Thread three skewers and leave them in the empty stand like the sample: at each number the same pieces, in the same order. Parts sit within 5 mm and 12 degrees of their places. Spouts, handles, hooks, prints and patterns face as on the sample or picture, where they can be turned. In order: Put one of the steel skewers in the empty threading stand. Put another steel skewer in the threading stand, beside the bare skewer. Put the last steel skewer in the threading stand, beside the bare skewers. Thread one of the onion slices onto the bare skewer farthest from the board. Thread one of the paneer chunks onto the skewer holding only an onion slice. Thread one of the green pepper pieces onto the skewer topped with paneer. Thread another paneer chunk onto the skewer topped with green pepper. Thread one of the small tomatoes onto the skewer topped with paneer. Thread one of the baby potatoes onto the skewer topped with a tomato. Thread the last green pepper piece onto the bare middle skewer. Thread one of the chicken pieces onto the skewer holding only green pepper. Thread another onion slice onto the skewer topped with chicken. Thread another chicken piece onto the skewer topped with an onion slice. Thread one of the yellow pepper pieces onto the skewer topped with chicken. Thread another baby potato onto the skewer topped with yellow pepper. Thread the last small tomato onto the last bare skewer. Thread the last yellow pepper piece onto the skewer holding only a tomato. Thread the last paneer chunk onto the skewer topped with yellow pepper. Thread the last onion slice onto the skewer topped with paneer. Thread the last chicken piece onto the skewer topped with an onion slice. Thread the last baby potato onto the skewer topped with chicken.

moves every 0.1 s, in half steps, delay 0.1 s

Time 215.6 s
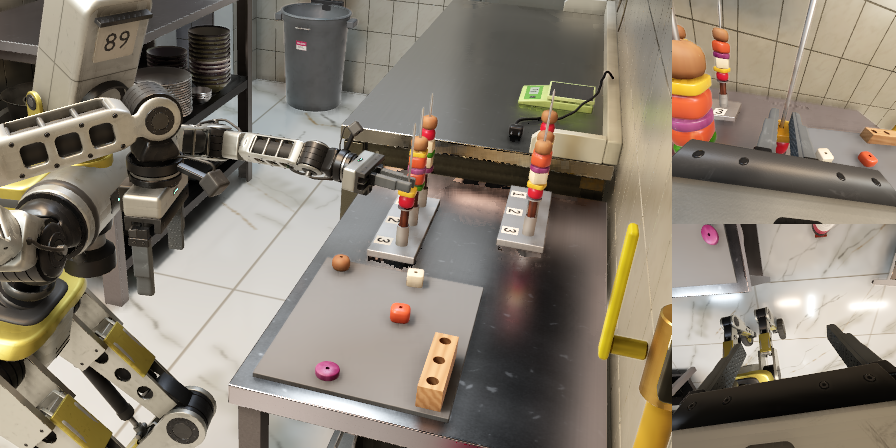C528 R447638474500600500487500401110e384599444 L544667611591506459459501409016e435673674

hold
hold
L499516504e500494503
L496498504503498511530e500486506
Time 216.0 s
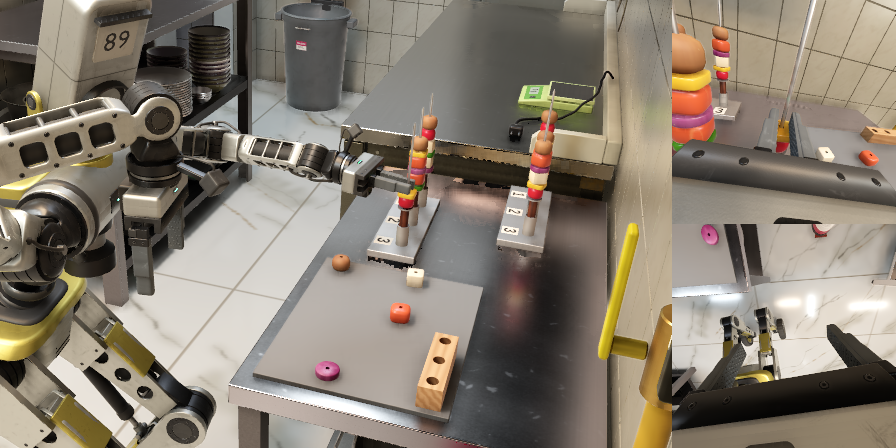C528 R447638474500600500487500401110e384598444 L544667611591506459459501409016e435674674

L497494503
L499494501
hold
L500500500
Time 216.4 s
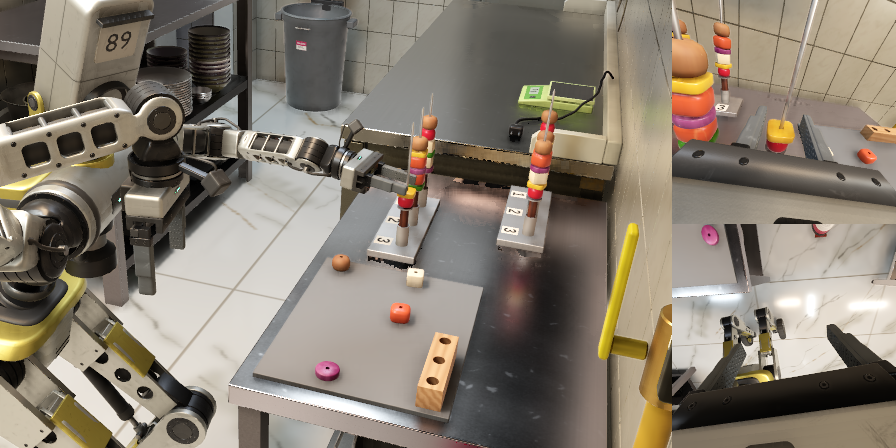C528 R447638475500600500487500401110e384599444 L544666612591510460460500409046e435672675

hold
hold
hold
L479496511502500507500
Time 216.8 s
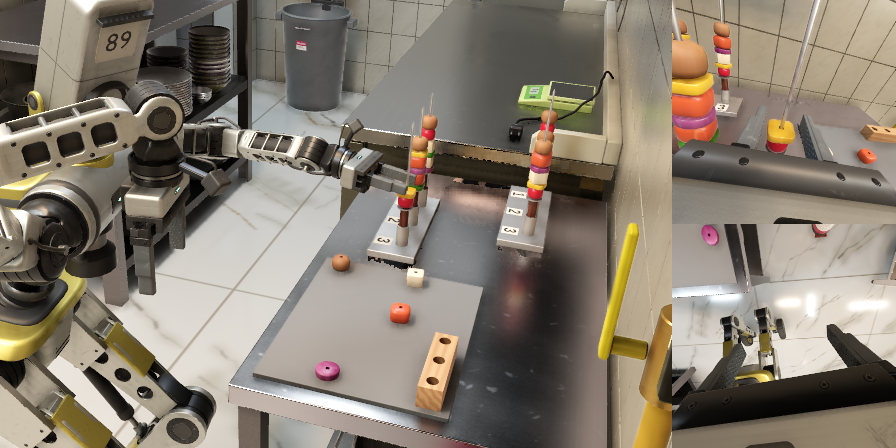C528 R447638475500600500487500401110e384598444 L544666612591511460460500409046e435671675

L458492518506500514500
L447490521511500524500
L447496521512500531500
L444500516514498535500
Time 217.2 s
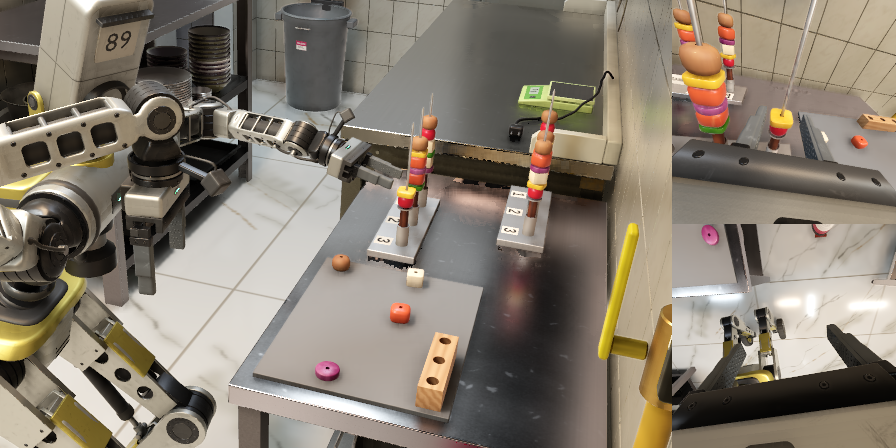C528 R447638475500600500487500401110e384599444 L535664615589524461460500408046e430661679

L442504503514496535500
L450514480514494532500
L463524460512492531496
L488534440509490528500
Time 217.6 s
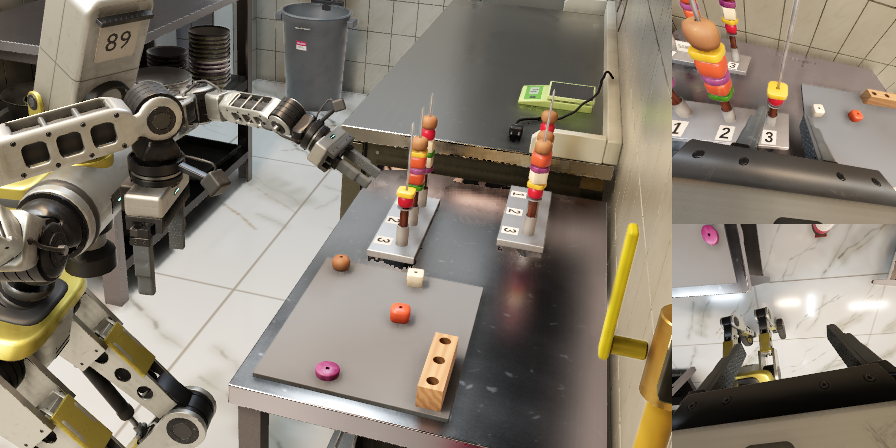C528 R447638475500600500487500401110e384599444 L524666614581549468463500407044e427652682

L511540428509488528500
L533548421508486529500
L547548421509486528500
L557546422506484520500
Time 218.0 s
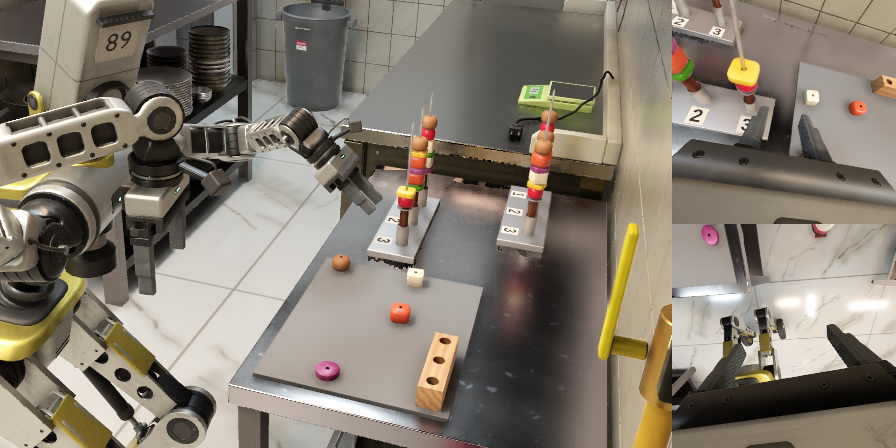C528 R447638475500600500487500401110e384599444 L527675599572566478471499404042e449669668

L563542424503484508500
L564540429500486500500
L560538433500488497500
L551532446
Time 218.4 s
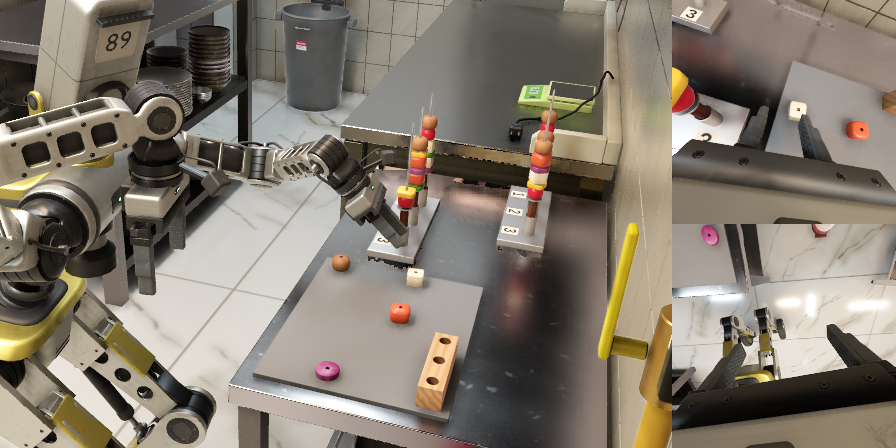C528 R447638475500600500487500401110e384598444 L540684583569571487482500402042e466675647

L538524459500496500500
L522514480
L510504493
L501502501499500499500
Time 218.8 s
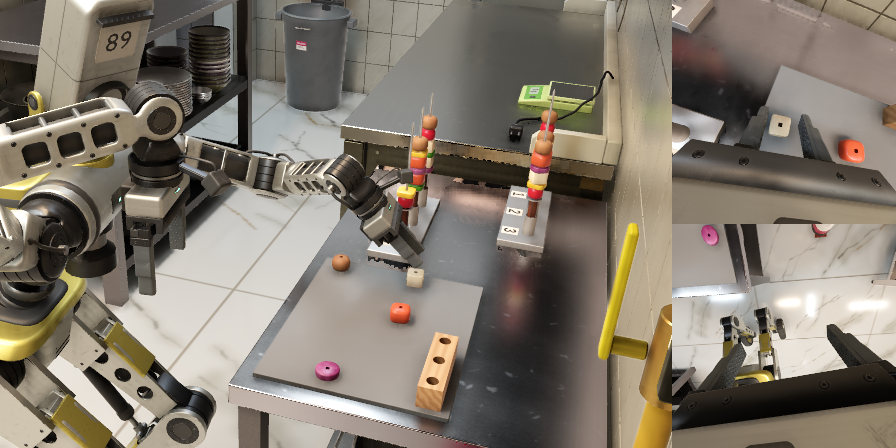C528 R447638474500600500487500401110e384599444 L547688575569571489485501401042e471676636

L500500500
L500502500
L500514500
L500532500
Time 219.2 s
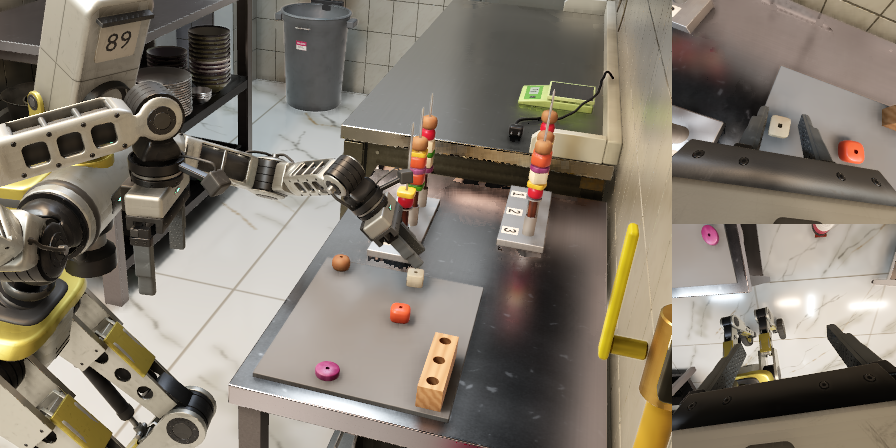C528 R447638475500600500487500401110e384599444 L547688575570571489484500401042e471676636

L501544501
L501546501
L500536500
L500524500
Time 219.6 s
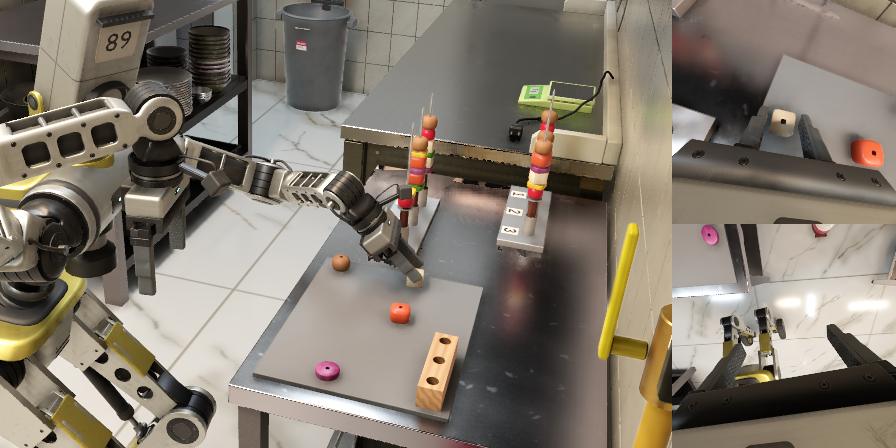C528 R447638475500600500487500401110e384599444 L547697575570571489484500401042e469680637

L500512500
hold
hold
L500500500500500500497
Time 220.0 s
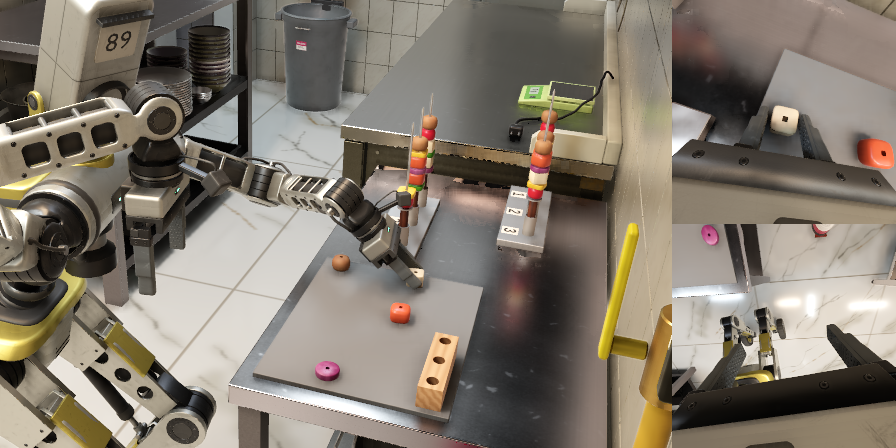C528 R447638475500600500487500401110e384599444 L547699575570571489484500401042e468681637

hold
L500500500500500500497
hold
L500500500500500500497
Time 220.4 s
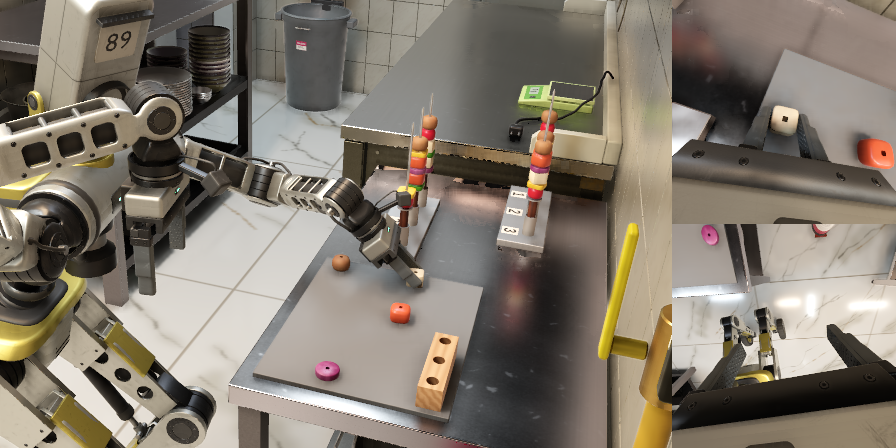C528 R447638475500600500487500401110e384599444 L547699575570571489484500401036e468681637

hold
L500500500500500500497
hold
L500496500
L500478500500500500497
L500452500
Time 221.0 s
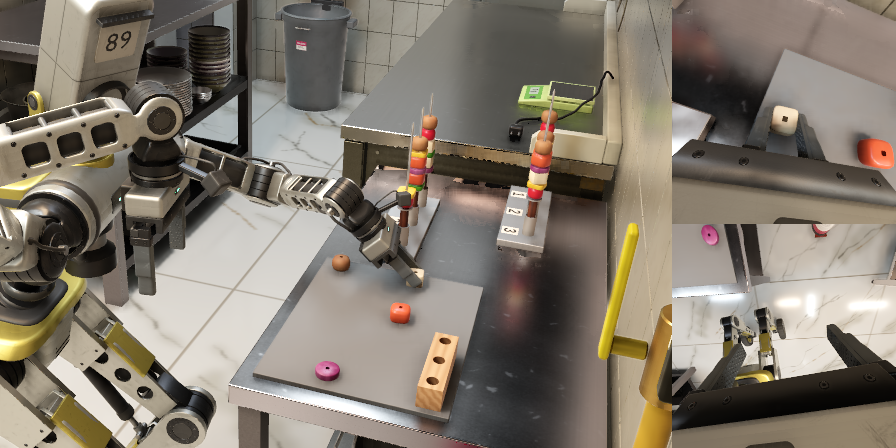C528 R447638475500600500487500401110e384599444 L547699575570571489484500401031e468681637

L496426504500502500500
L492410512
L487404526500504500500
L480406536500506500500
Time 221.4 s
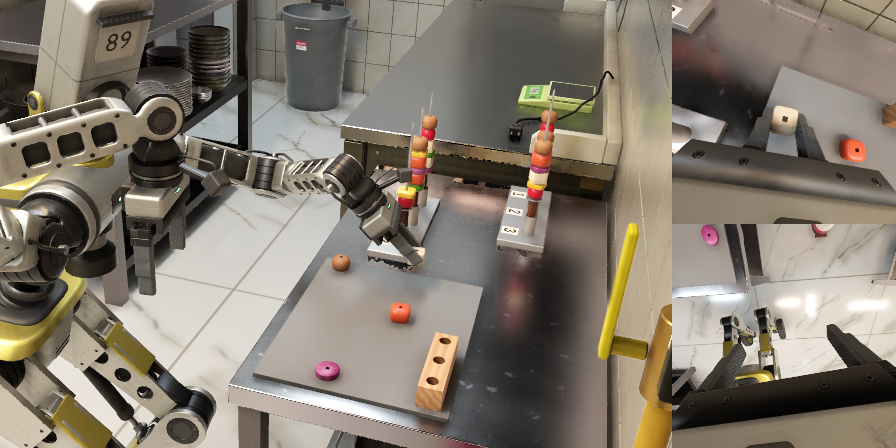C528 R447638475500600500487500401110e384599444 L546685577570571488484500401030e471675637

L473412546500506500500
L469416553500506500500
L468418558500506500500
L466420559500506500500
